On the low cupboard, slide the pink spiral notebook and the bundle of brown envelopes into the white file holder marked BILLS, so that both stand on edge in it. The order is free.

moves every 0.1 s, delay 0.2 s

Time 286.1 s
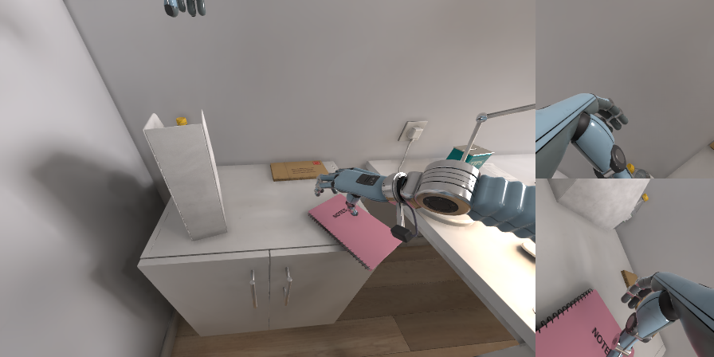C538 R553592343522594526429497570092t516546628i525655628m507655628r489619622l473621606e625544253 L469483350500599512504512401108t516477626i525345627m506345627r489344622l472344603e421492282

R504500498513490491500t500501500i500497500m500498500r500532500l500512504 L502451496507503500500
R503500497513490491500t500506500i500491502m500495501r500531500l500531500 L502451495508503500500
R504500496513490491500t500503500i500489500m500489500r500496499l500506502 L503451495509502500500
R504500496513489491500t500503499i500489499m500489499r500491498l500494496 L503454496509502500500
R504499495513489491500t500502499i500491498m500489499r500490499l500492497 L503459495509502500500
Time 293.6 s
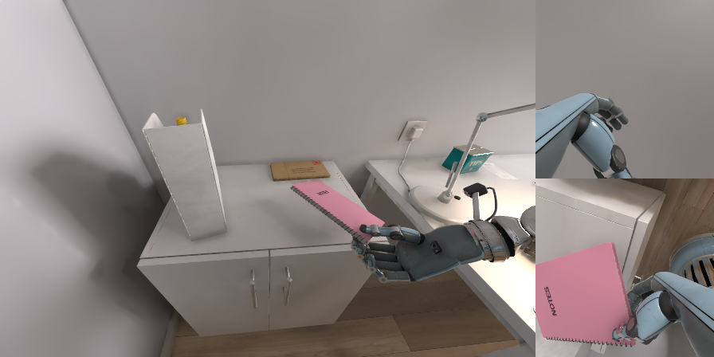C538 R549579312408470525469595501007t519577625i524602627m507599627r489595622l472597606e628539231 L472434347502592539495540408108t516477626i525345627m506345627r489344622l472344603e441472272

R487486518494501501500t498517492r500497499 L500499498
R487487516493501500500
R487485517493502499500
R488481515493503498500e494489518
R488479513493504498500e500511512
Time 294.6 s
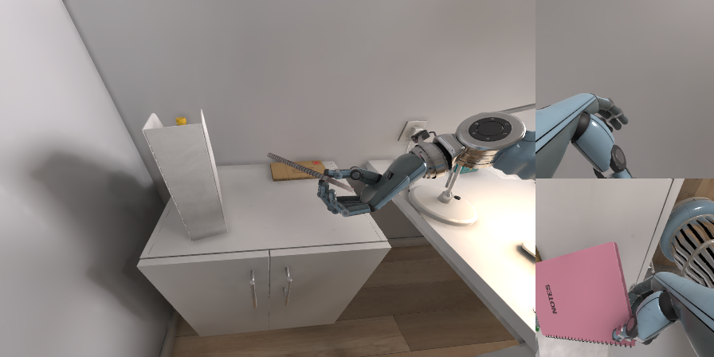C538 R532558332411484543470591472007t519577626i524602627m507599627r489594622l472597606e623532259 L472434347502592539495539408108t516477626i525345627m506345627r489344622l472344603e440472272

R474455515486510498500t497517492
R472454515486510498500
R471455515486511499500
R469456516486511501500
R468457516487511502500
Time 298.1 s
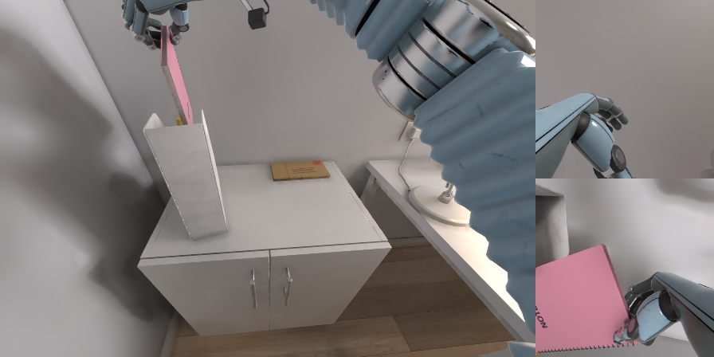C538 R450505365472559576407502464007t516575626i525599627m507599627r489597622l472597606e550507308 L473434347502592539495539408108t516477626i525345627m506345627r489344622l472344603e441472272

R503547493488499496500
R501546502488499496500
R499545510489500497500
R499543514491500498500
R499541516493500499500
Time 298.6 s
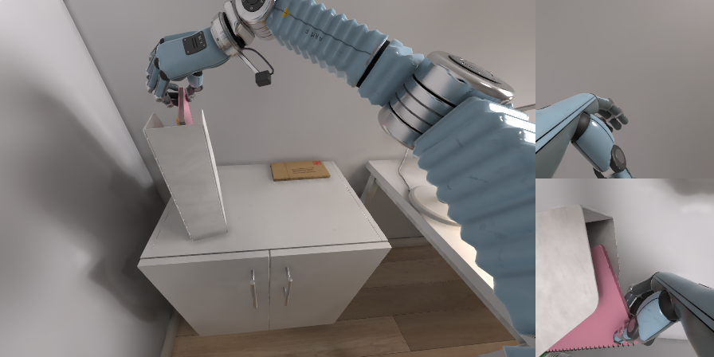C538 R452532363476575562407501462007t516575626i525599627m507599627r489597621l472597606e553519311 L473434347502592539495539408108t516477626i525345627m506345627r489344622l472344603e441472272

R499536516493500499500
R499532516493500499500
R499526516493500499500t500518492i498489496m499494497r500497499
R500521515493500500500
R504514511494500502500
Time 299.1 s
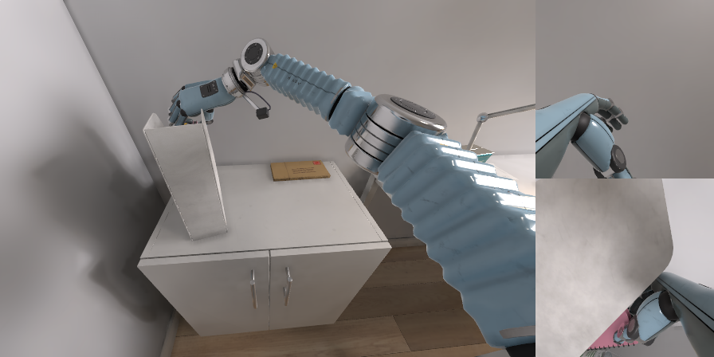C538 R451552372476583551408497462007t516575626i525599628m507599627r489597621l472597606e543529313 L473434347502592539495539408108t516477626i525345627m506345627r489344622l472344603e441472272

R508507507496500504500
R508501503497501503500
R504500501
R500500500500500500500
hold
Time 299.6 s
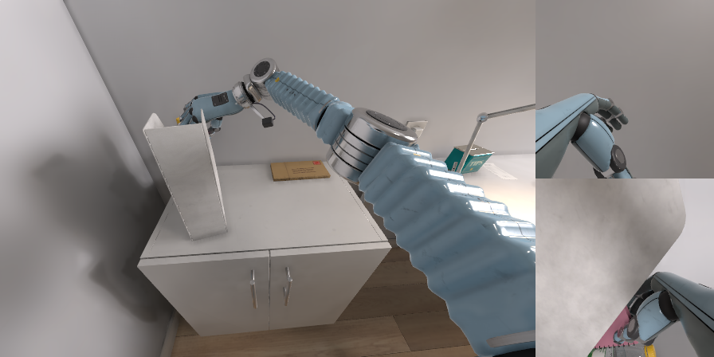C538 R453557376473585544408490463007t516575626i525599627m506599627r489598621l472597606e539532313 L473434347502592539495539408108t516477626i525345627m506345627r489344622l472344603e441472272

hold
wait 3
R500498498
hold
hold
Rt501516493r500497500
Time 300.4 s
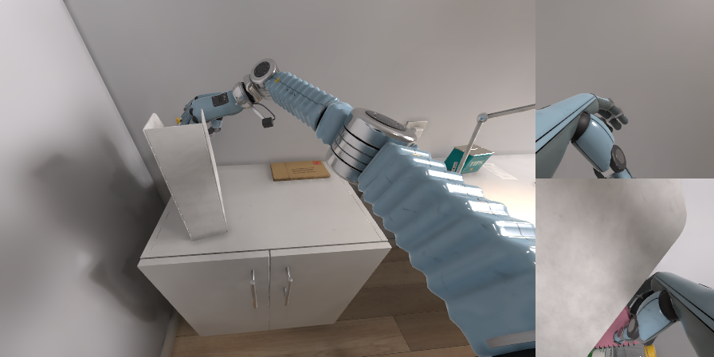C538 R453556376473585545408490462007t516575626i525599627m506599627r489598621l472597606e539532313 L473434347502592539495539408108t516477626i525345627m506345627r489344622l472344603e441472272

R500498499t500507497i499495498m500497499r500499500
R500497499t500499500i500501500m500501500r500501500
R501496499t500498500i500503500m500503500r500503500l500503500
R501490499t500497502i500505500m500505500r500505500l500505500
R501484498t500487500i501515500m500514500r500514500l500519500
R503477497t500477500i500526499m500525500r500522501l499524502
R506473497500500501500t501474501i500530500m500533500r500531501l500534501
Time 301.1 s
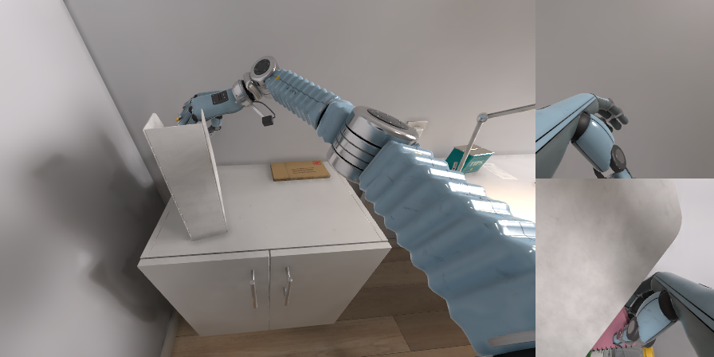C538 R453553375472585544408490462015t516571627i525603627m507603627r489602622l472601606e539530313 L473434347502592539495539408108t516477626i525345627m506345627r489344622l472344603e441472272

R513478502499503507500t500473502i499535500m500529503r500531503l499537499
R520487508499506513500t500472499i500529500m500529500r500529500l501531494
R527497513498508515500t500479498i500518499m500519499l501518493 L501500500
R530503514498509516500t500487497i500507499r500513498l502504497
R530509513499510516500m500504499l501500500
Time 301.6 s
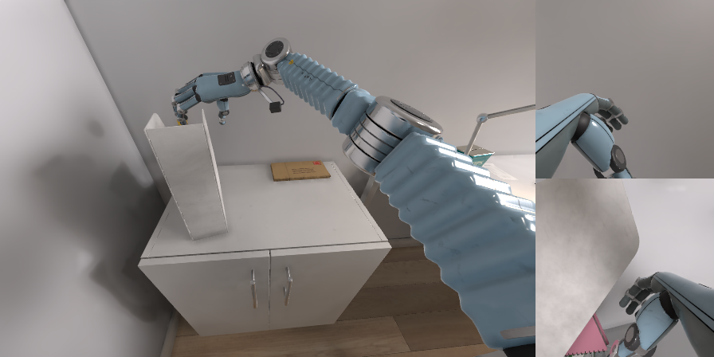C538 R460543377465582546408478468102t516531628i525651628m507648629r488647624l471654604e552532313 L473434347502592539495539408108t516477626i525345627m506345627r489344622l472344603e441472272

R531514512499511516500t500497499
R531518510498512515500
R530520508498512514500
R530520506498513514500t500499500
R530521505498513513500
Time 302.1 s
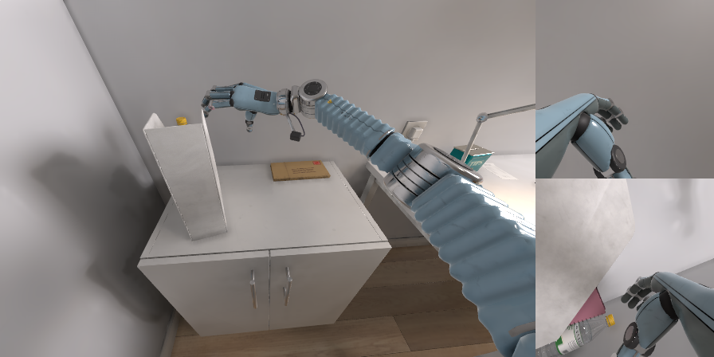C538 R476549384453571552414451489108t516523627i525655627m507655628r488656623l472656603e573552308 L472434347502592539495539408108t516477626i525345627m506345627r489344622l472344603e441472272

R529523502498514512500
R528524500498515511500
R528524498497515510500
R527525496497515509500
R526526494496516508500
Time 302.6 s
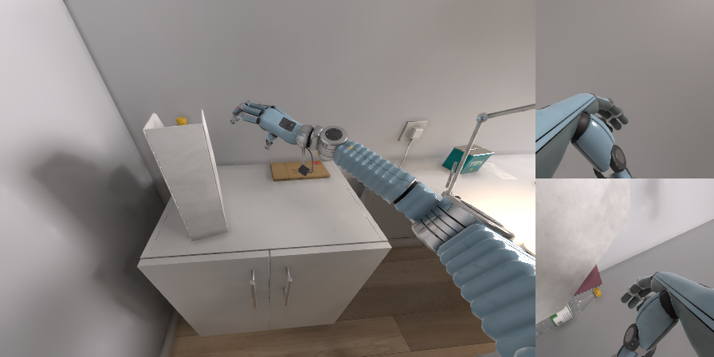C538 R492561386453562562428432513108t516522627i525655627m507655628r488656623l472656603e587570296 L472434347502592539495539408108t516477626i525345627m506345627r489344622l472344603e441472272

R524525493494516506500
R522523493493516505500
R520521494492516504500
R518519495490515502500
R517517497488514501500
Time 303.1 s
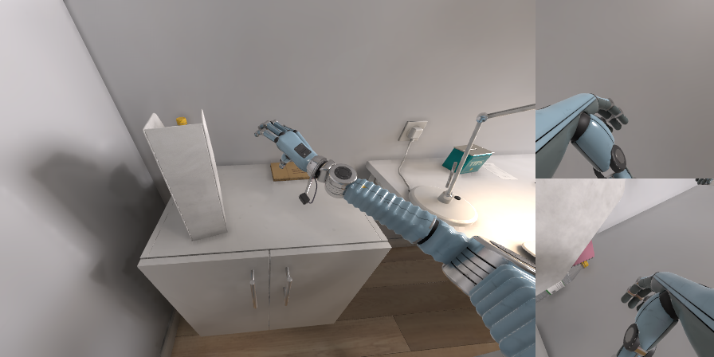C538 R506574383465564569446426541108t516522627i525655627m507655628r488656623l472656603e598576285 L473434347502592539495539408108t516477626i525345627m506345627r489344622l472344603e441472272

R516514499487513500500
R515512501486513499500
R514510503486512498500
R513509504485511498500
R512507506484510499500
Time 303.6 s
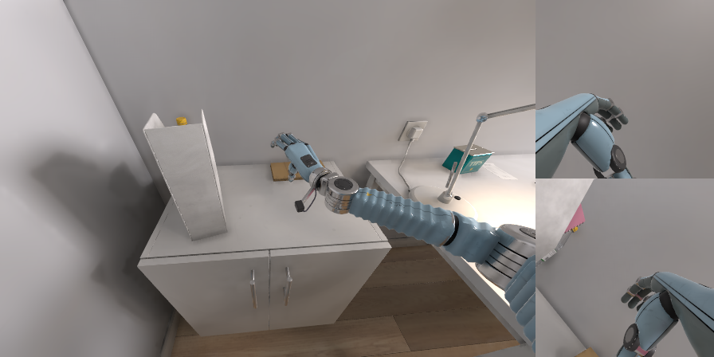C538 R516583382481579559462439569108t516522627i525655627m507655628r488656623l472656603e602563287 L472434347502592539495539408108t516477626i525345627m506345627r489344622l472344603e441472272

R512506507484510499500
R512506509484510498500
R512506510484509498500
R513506511484508498500e490478513
R514506512484508498500
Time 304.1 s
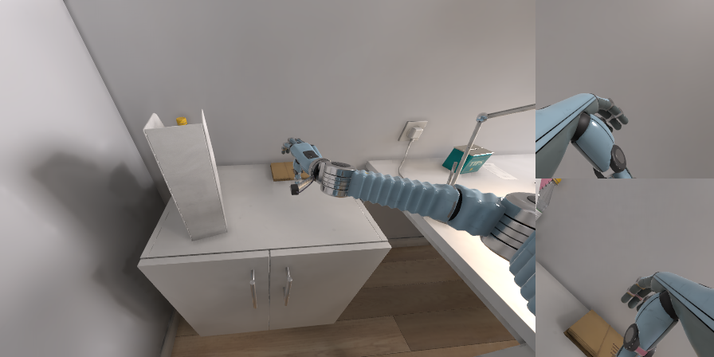C538 R524589386493593535477464590108t516522627i525655627m507655627r488656623l472656603e599552294 L472434347502592539495539408108t516477626i525345627m506345627r489344622l472344603e441472272

R514505512485508498500
R513505511486506499500
R512505510488505499500
R511504508490504498500
R506502504494502499500
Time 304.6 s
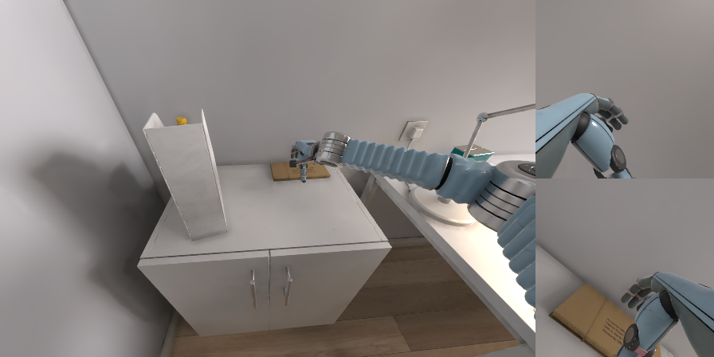C538 R532593391498600507489493599108t516522627i525655627m507655627r488656623l472656603e593544299 L472434347502592539495539408108t516477626i525345627m506345627r489344622l472344603e441472272

hold
R500500500
hold
hold
hold
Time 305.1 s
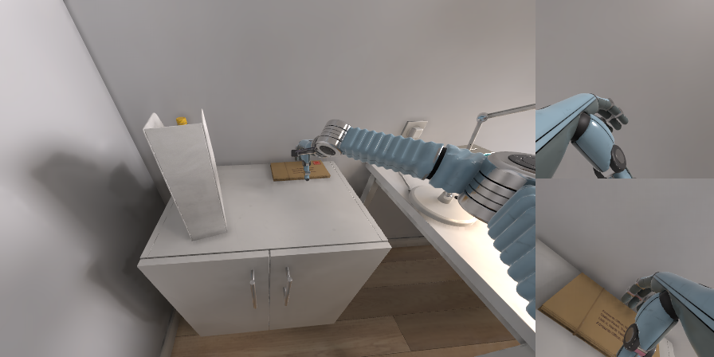C538 R534594392500600500491500600108t516522627i525655627m507655627r488656623l472656603e591543300 L472434347502592539495539408108t516477626i525345627m506345627r489344622l472344603e441472272

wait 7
Ri500501500
Rt517511502i501509496m500504500r500501500
Rt550543494i502524488m499519497r499509497l498502498
Rt563573471i503534478m499543486r497525490l494507494
Rt540590445i503538465m498550473r495535482l489513485
Rt494580439m498539470r493538471l487514483
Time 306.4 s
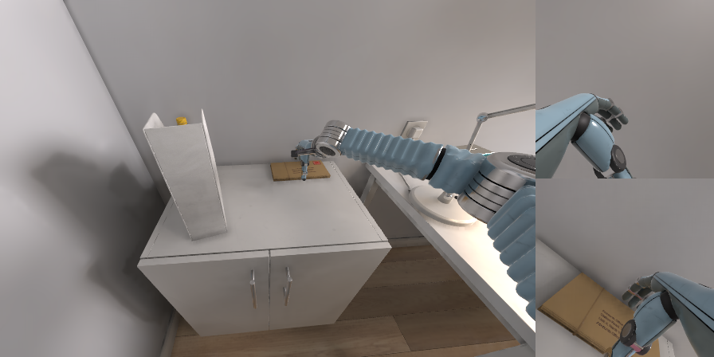C538 R534594392500600500492500600107t551546627i526672620m506668626r488661621l471656602e591543300 L472434347502592539495539408108t516477626i525345627m506345627r489344622l472344603e441472272

Rt477549460i502516479m499524477l489512481
R501495508t485517487i500504495m499512489r497509488l495503494 L500501503
R500493511t493502502i501499502m499504496r498504493l498502497 L499502504
R500493512t494495512i503493509m499450522r500474520l501491511
Rt486490517i501481520m500387501r505406526l507450532
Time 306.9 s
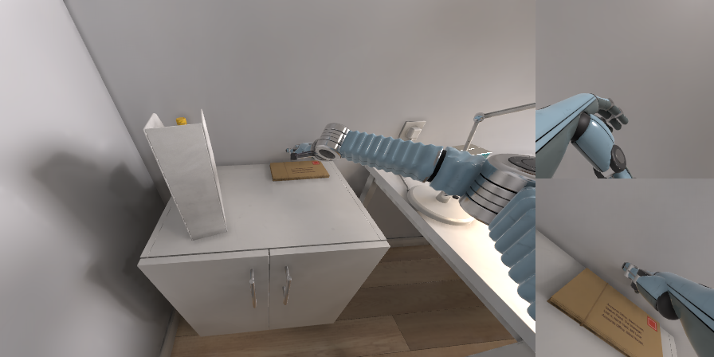C537 R534595390500600498491502600043t564637563i528696599m506697617r483696602l457672582e592544301 L473433346502592540495540408108t516477626i525345627m506345627r489344622l472344603e441472272

Rt478486518i501479520m501374457r507369481l519400514 L499501502
Rt478487511i501484514m502419433r507394444l520398467
Rt486493505i503490508r503455438l525441443
R502499498t495496502i503495503l509485463
R502500498t498498503m500500495r500499493l500498487
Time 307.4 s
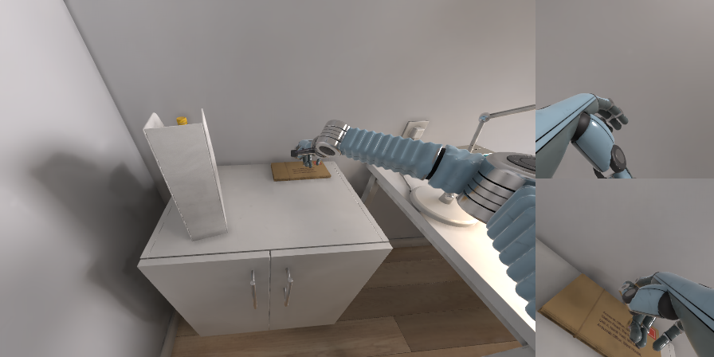C538 R534594392500600500491500600000t539622584i530671625m506563579r490560580l478564585e591543300 L472434347502592539495539408108t516477626i525345627m506345627r489344622l472344603e441472272

R502501499501500500500t498498502r500500497l501500497
R501504503503499500500t498499500m500500498l500500497
R501510506506499500500
R500517508508499501500l500500498
R499521508508498501500l500500498
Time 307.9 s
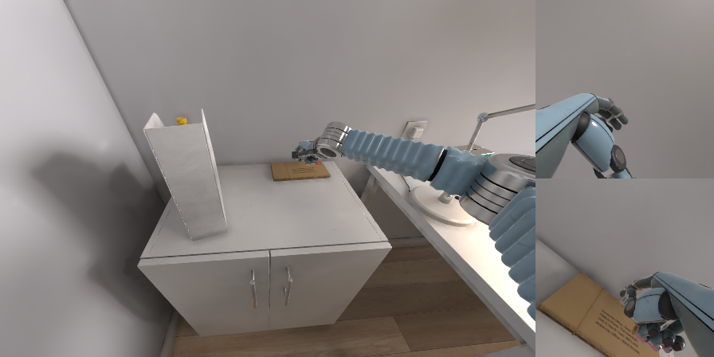C538 R535595393500600503491497600000t534619586i532667627m506563569r491558563l479557559e592546300 L473434347502592539494539408108t516477626i525345627m506345627r489344622l472344603e441472272

R500518505505498500500
R500512501
R500508499
R500506499l501501499e499499501
R501505496i499497502e501497500
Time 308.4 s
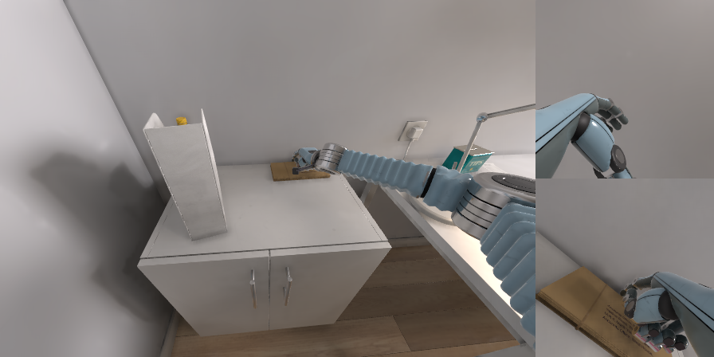C537 R535603397499599513489487598000t534619586i532669626m506562569r491558563l478557557e592552299 L473434347502592539495540408108t516477626i525345627m506345627r489344622l472344603e441472272

R501505492 L500500501
R502504486i499495504
R502504480
R503504479i500492505
R503504481i500493505
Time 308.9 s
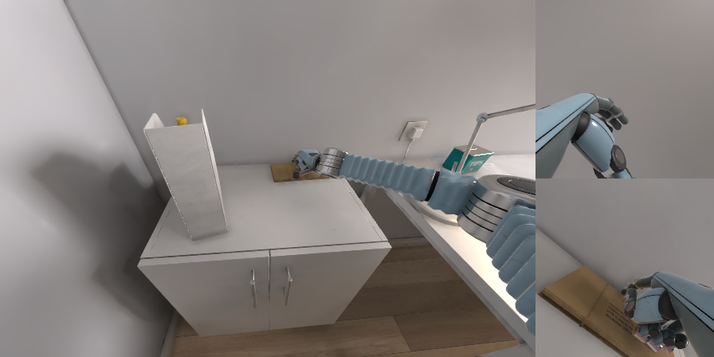C538 R535603393498599514489486598000t534619586i532671624m506562569r491558563l479558556e596552297 L473434347502592539495539408108t516477626i525345627m506345627r489344622l472344603e441472272

R502504485i500492505
R501503491i499491505
R500497496i499489506 L499500500
R500491501497500499500i499491505
R498488507494500499500i499493504
